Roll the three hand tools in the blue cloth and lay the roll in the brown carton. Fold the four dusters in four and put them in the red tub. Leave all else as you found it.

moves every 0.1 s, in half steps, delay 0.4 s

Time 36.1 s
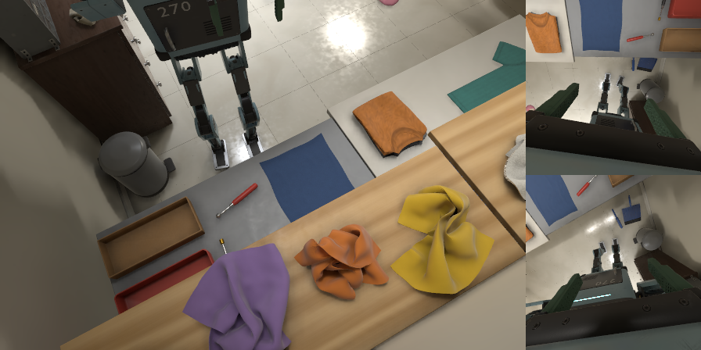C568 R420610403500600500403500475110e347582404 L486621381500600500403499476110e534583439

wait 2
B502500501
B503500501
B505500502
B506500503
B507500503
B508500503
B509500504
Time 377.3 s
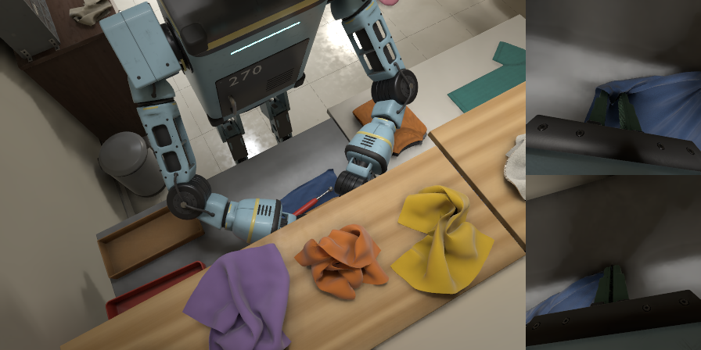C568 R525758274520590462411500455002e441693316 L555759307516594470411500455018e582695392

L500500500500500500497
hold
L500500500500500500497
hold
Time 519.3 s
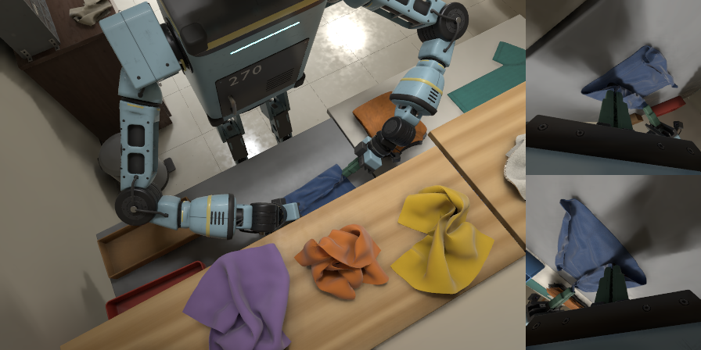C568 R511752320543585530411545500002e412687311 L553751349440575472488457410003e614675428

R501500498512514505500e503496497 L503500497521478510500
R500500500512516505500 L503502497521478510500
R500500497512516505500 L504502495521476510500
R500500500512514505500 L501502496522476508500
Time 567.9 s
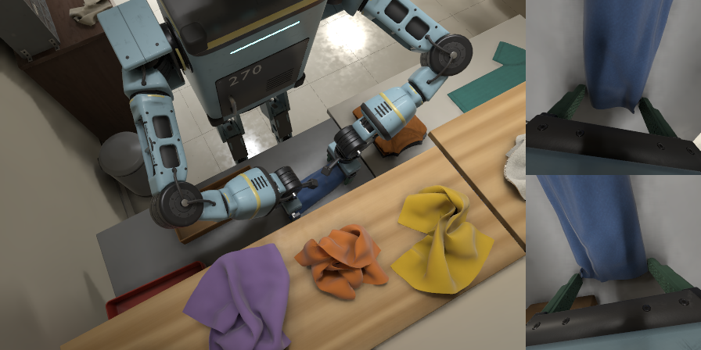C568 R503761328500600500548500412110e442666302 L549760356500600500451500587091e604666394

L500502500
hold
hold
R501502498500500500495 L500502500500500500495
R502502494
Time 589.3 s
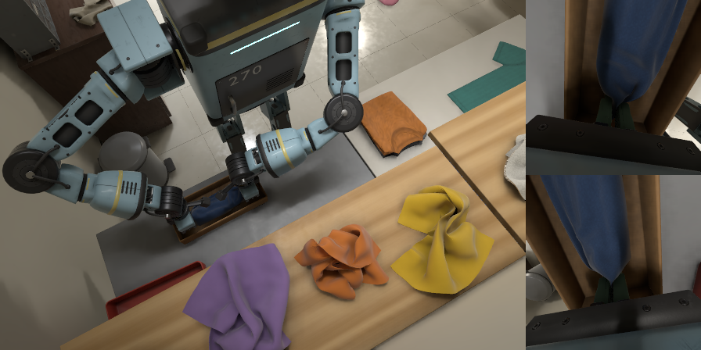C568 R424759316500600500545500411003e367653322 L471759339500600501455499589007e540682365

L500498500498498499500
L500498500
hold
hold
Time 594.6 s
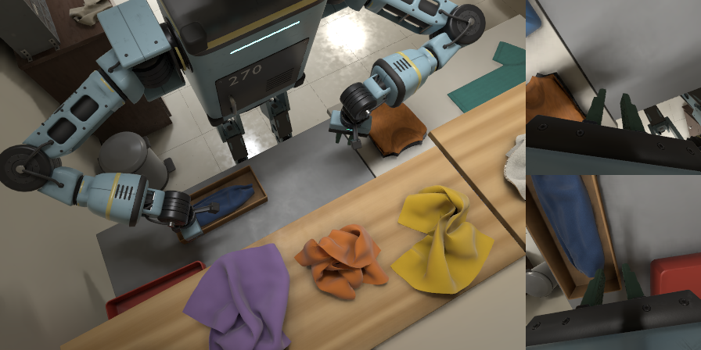C568 R435741306500600500545500411029e368650321 L550731370500600500403500522026e614664412

R506528502
R503528503
R503518503
R502506501
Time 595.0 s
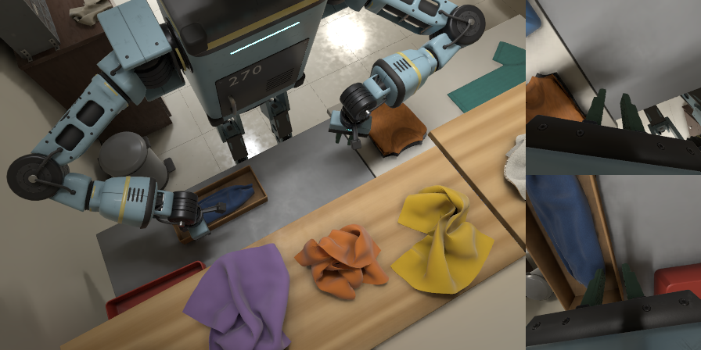C568 R438746308500600500545500411029e372652317 L550731370500600500403500523026e614664411

hold
hold
R500500500500500500494
hold
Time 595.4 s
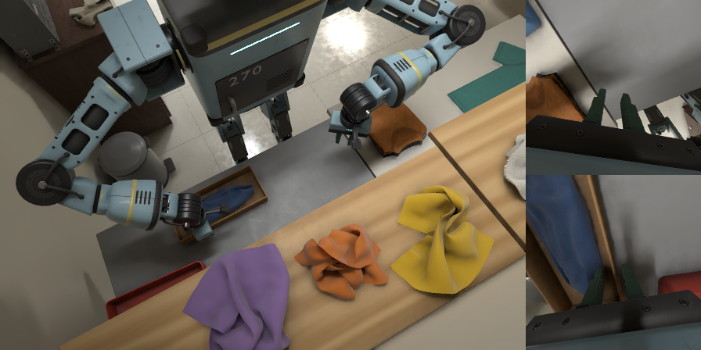C568 R440752308500600500545500411029e375655315 L550731369500600500403500523026e614664411

R500500500500500500494
hold
R500500500500500500494
hold
R500500500500500500496
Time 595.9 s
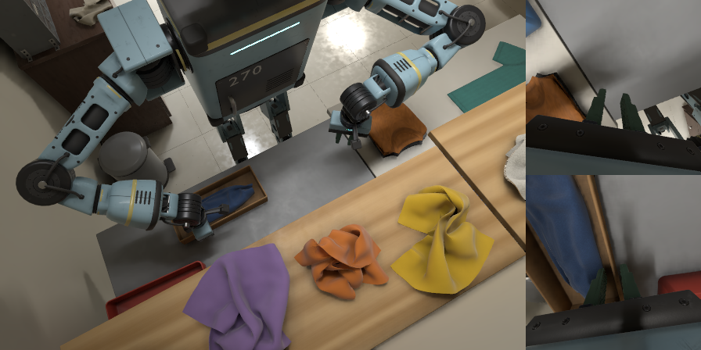C568 R440752308500600500545500411018e375655315 L550731369500600500403500523026e614664411

hold
R500500500500500500497
hold
hold
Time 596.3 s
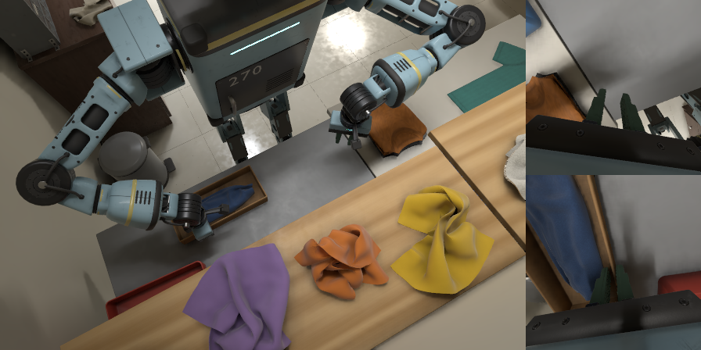C568 R440752308500600500545500411011e375655315 L550731370500600500403500523026e614664411

hold
hold
R500500500500500500504
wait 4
R485500493
R470500486
R464500483
R464500483
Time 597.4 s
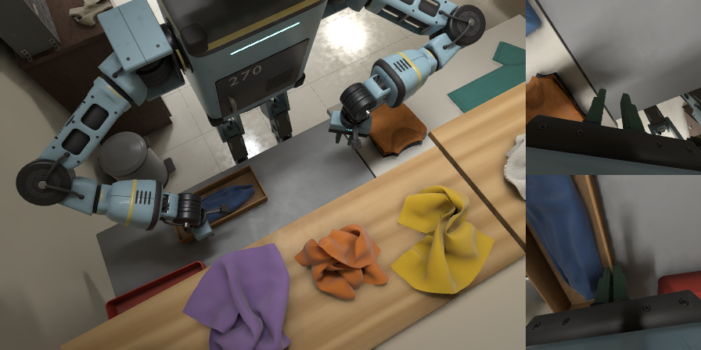C568 R440752308500600500545500411003e375655315 L550731369500600500403500523026e614664411

R466500482
R467500483
R467500483
R464500483
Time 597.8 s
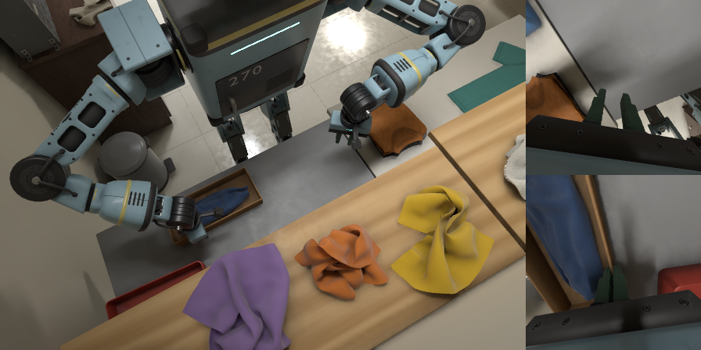C568 R434752306500600500545500411003e371653318 L550731370500600500403500523026e614664411

R466500485
R467500483
R467500483
R466500482
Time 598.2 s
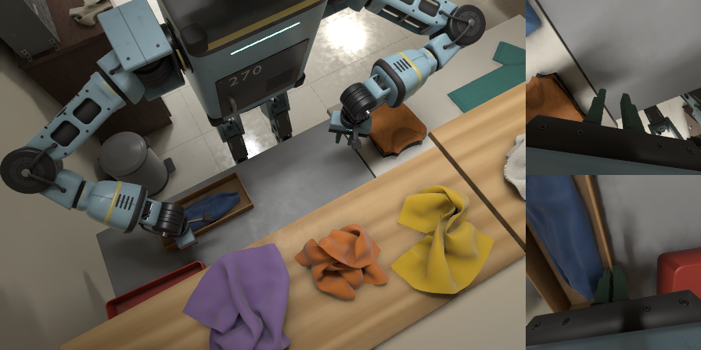C568 R427752302500600500545500411003e367652321 L550731369500600500403500523026e614664411

R466500485
R466500485
R466500482
R466500482
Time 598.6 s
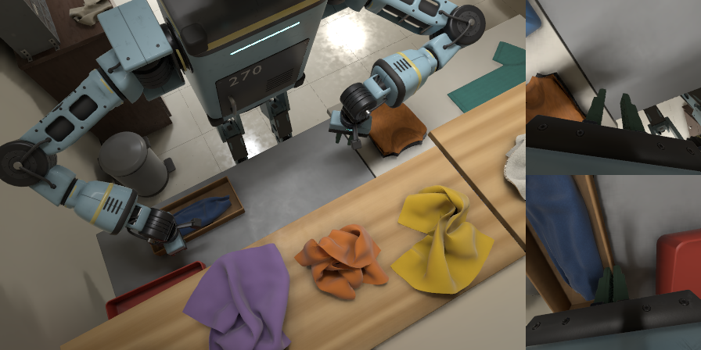C568 R420752299500600500545500411003e364650325 L550731370500600500403500523026e614664411

R466500485
R466500485
R466500485
R467500483
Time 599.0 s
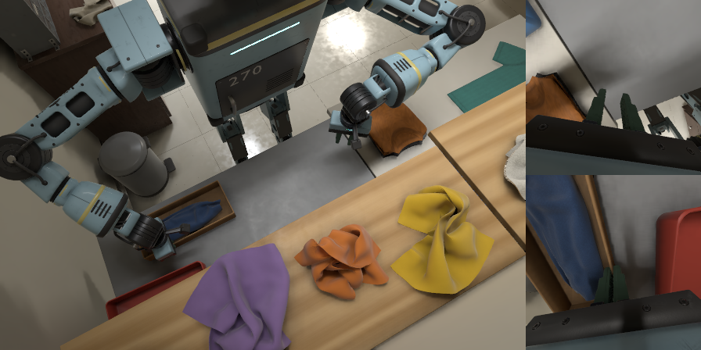C568 R412752295500600500545500411003e361649328 L550731370500600500403500523026e614664411

R466500482
R464500483
R464500483
R467500483
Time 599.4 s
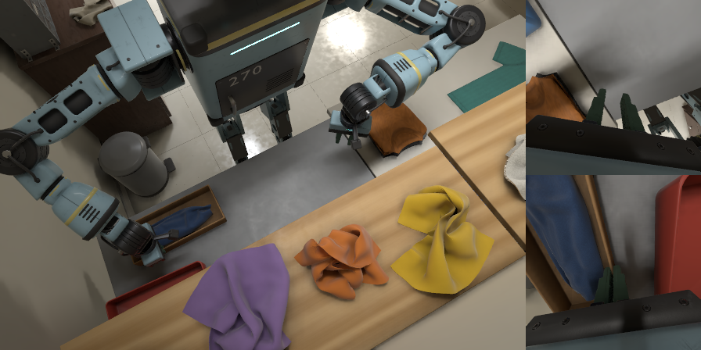C568 R405752291500600500545500411003e359648331 L550731370500600500403500523026e614664411

R467500483
R467500483
R464500483
R468500486
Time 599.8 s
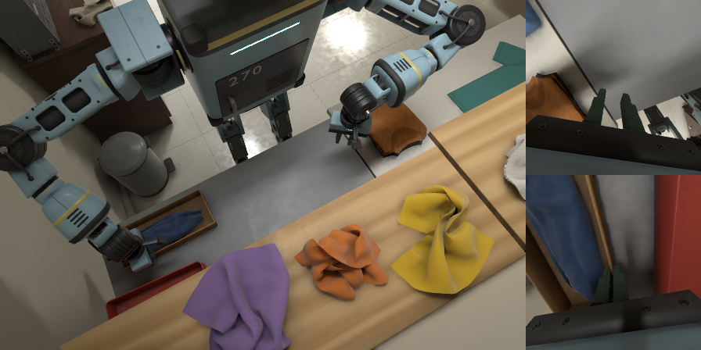C568 R398752288500600500545500411003e358647332 L550731369500600500403500523026e614664411

R479500490
hold
hold
hold
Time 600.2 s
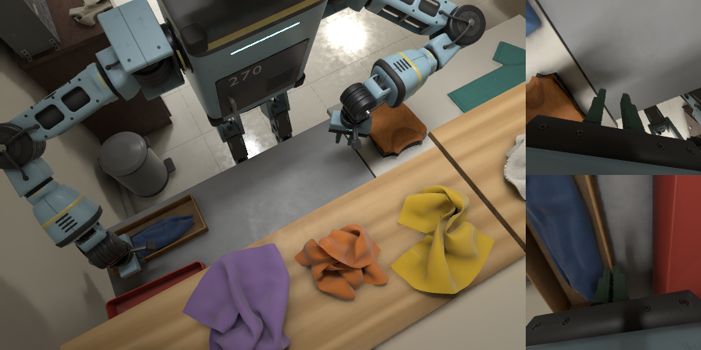C568 R390752284500600500545500411003e357647333 L550731370500600500403500523026e614664411

R501500498500500500523
hold
hold
hold
hold
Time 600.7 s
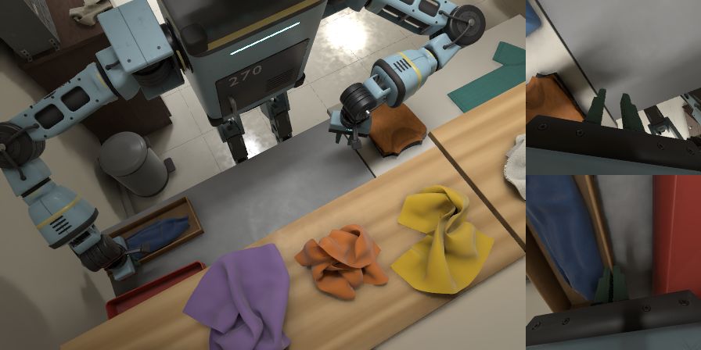C568 R387752282501600500545500411003e357647334 L550731369500600500403500523026e614664411

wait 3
R502482501
R502464501
R503456500 L500500500
R502460501
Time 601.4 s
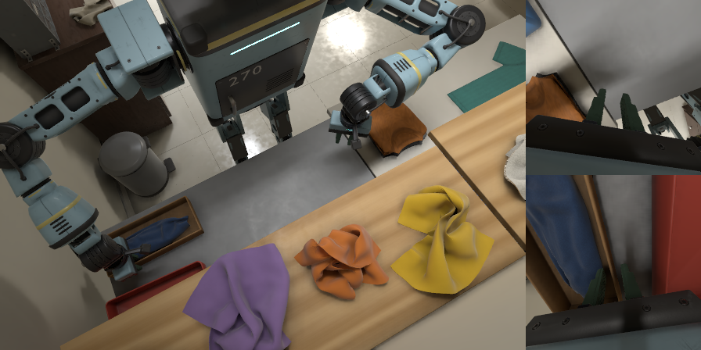C568 R387752282501600500545500411026e357647333 L550731370500600500403500523026e614664411

R500476500
hold
R501500498
hold
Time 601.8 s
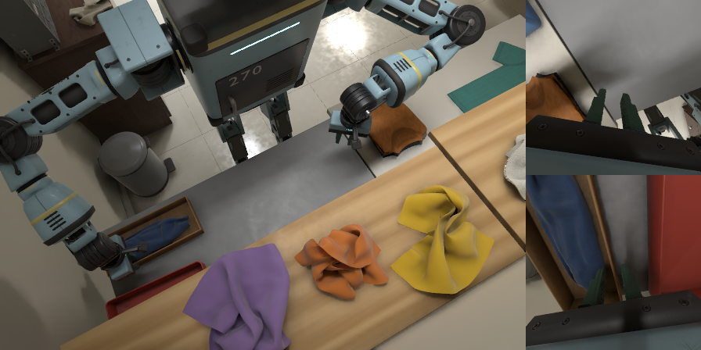C568 R388745282501600500545500411026e355645336 L550731369500600500403500523026e614664411

R503498497500500500510
R513490490
R528482482500502500500
R533484476
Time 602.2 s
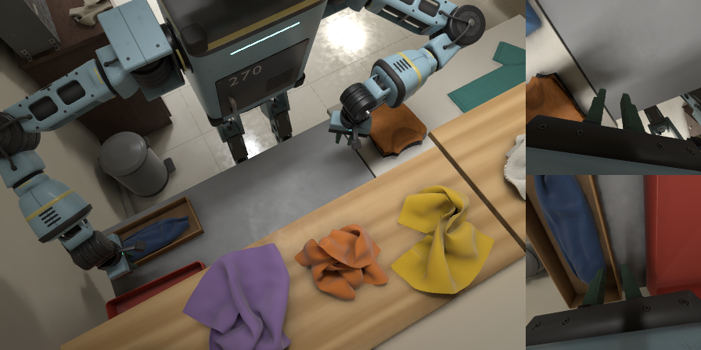C568 R388742282501600500545500411026e354644338 L550731369500600500403500523026e614664411

R534492471499504502500
R535498467500504500500
R534502466500504500500e528502461
R531502469500504500500 Le498492496
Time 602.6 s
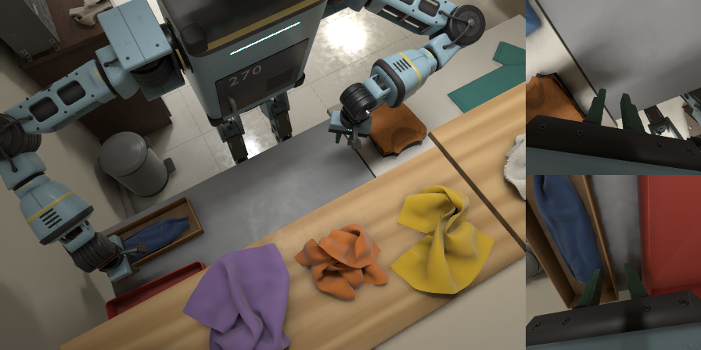C568 R391740280501600500544500410036e355645336 L550731369500600500403500523026e614664411

R529502469
R522518477500502500500
R517530483500504500500
R511520491
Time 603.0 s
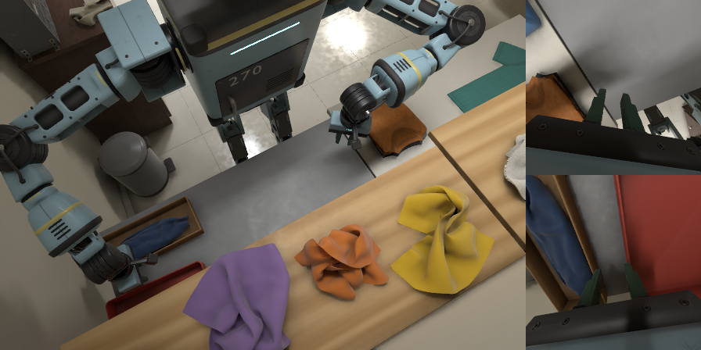C568 R398739274500600500542500409036e360646329 L550731369500600500403500523026e614664411

R503506497
hold
hold
R499510502
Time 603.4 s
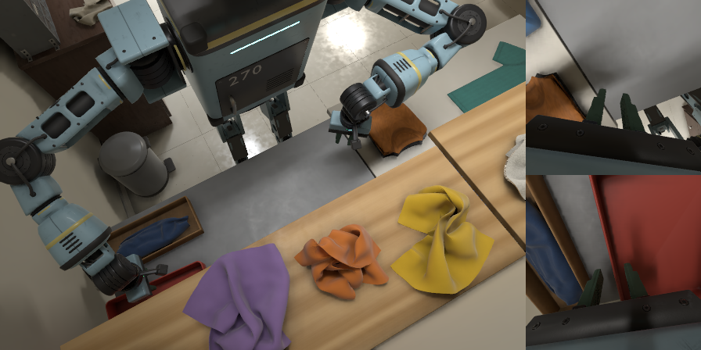C568 R404743268500600500540500408036e366647322 L550731369500600500403500523026e614663411

R499522502
R500526503
R500526503
R497526503
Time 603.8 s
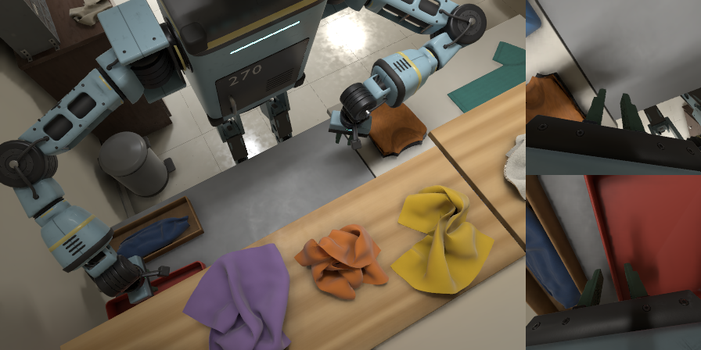C568 R404743268500600500539500408036e366647322 L550731369500600500403500523026e614663411

R497522503
R499514502
hold
hold
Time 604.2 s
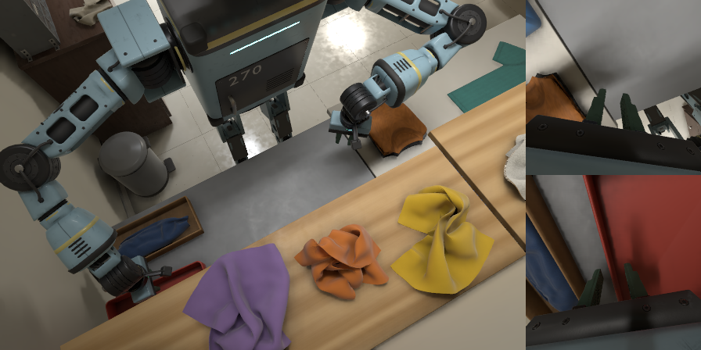C568 R404749268500600500539500408036e368649320 L550731369500600500403500523026e614663411

hold
R500500500500500500495
hold
R500500500500500500495
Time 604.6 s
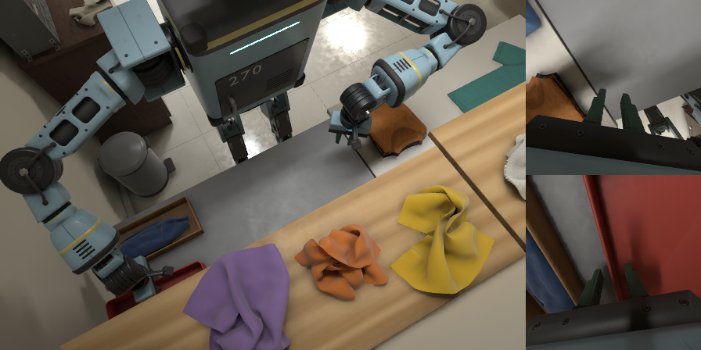C568 R404752268500600500539500408036e369650320 L550731369500600500403500523026e614663411

hold
R500500500500500500495
hold
R500500500500500500495
hold
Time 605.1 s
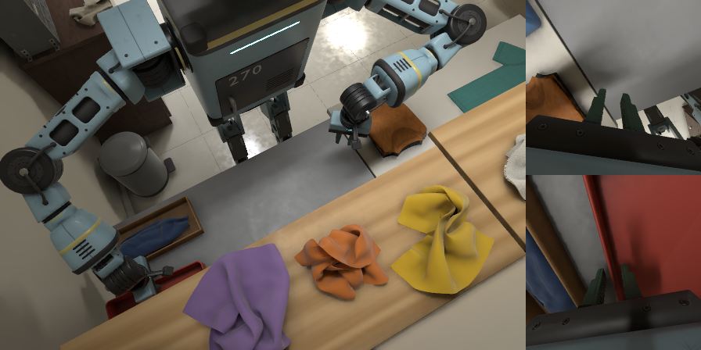C568 R404752268500600500539500408026e369650320 L550731369500600500403500523026e614663411

R500500500500500500495
hold
R500500500500500500497
hold
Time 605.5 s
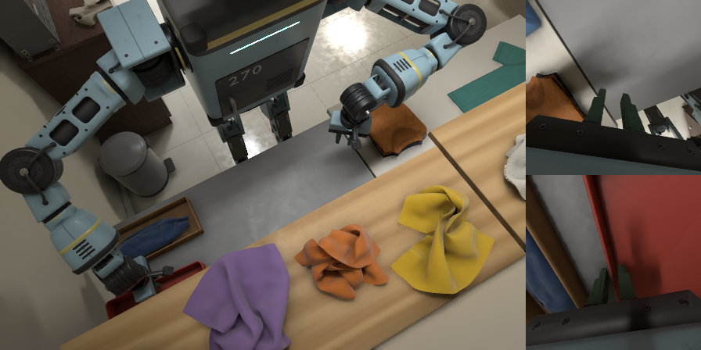C568 R404752268500600500539500408016e369650320 L550731369500600500403500523026e614663411

R500500500500500500497
hold
hold
hold
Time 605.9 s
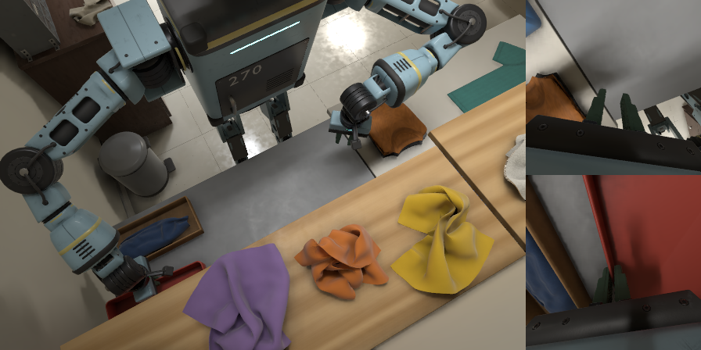C568 R404752268500600500539500408006e369650320 L550731369500600500403500523026e614663411

hold
R500500500500500500505
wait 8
R505500504500498500500
R508500509
R510500513500496500500
R508500515
R508500515500496500500
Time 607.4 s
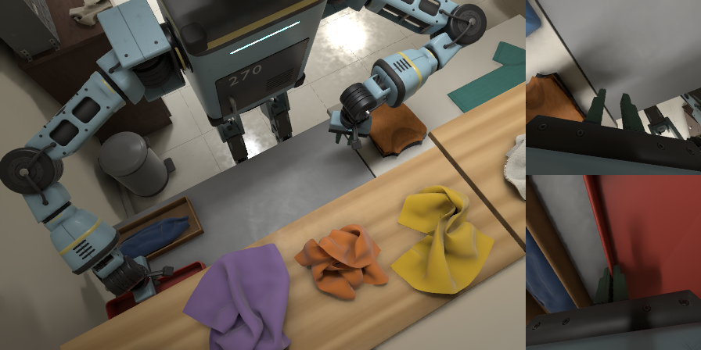C568 R404752268500600500539500408003e369650320 L550731369500600500403500523026e614663411

R508500512
R508500512500496500500
R508500512
R510500513500498500500
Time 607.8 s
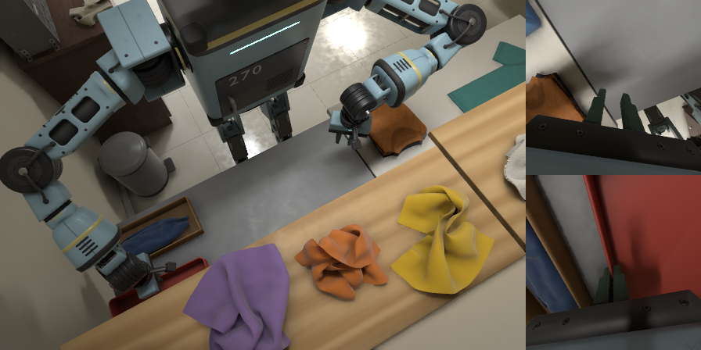C568 R406752271500600500541500409003e368650320 L550731369500600500403500523026e614663411

R508500512500496500500
R504500508
hold
R500500500
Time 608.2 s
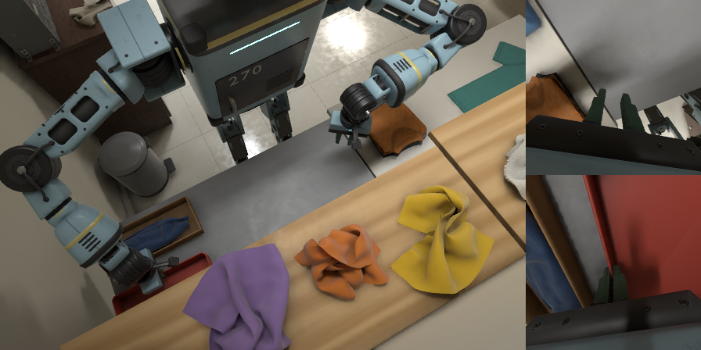C568 R407752274500600500543500410003e367650321 L550731369500600500403500523026e614663411

hold
R500500500500500500527
hold
hold
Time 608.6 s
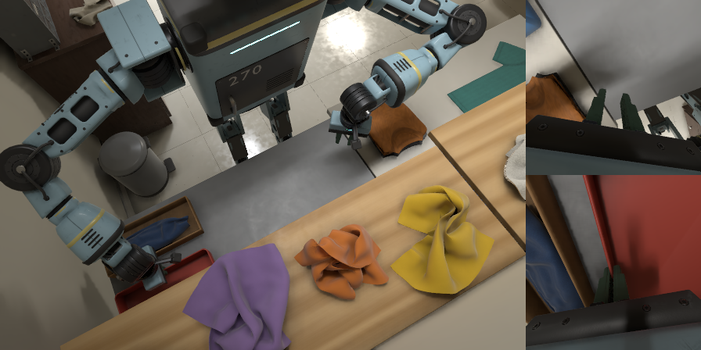C568 R408752276500600500545500411003e367650321 L550731369500600500403500523026e614663411

hold
hold
hold
R500478500
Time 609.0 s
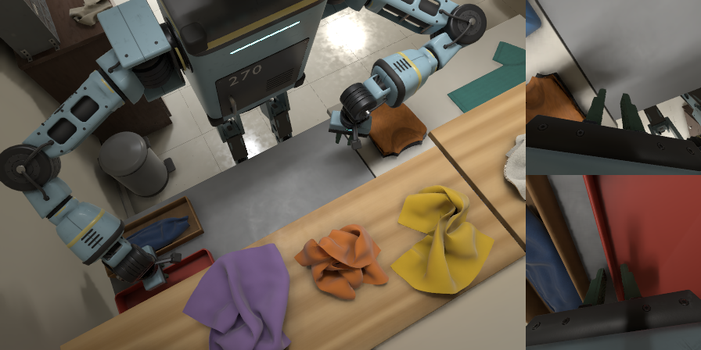C568 R408752276500600500545500411030e367650321 L550731369500600500403500523026e614663411

R500456500
R500450500
R500456500
R501472498
hold
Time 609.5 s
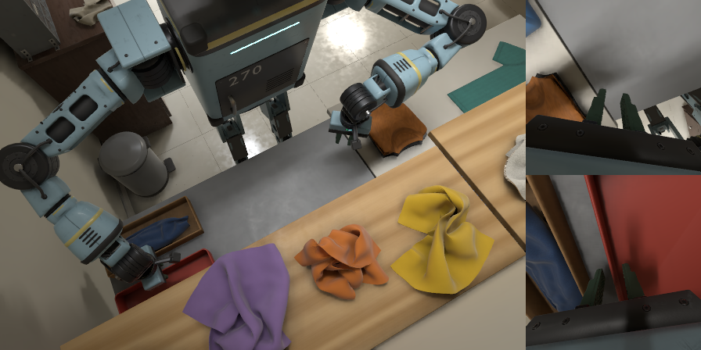C568 R408749276500600500545500411030e366649322 L550731369500600500403500523026e614663411

hold
hold
R507470516500514500510
R513442532500530500500
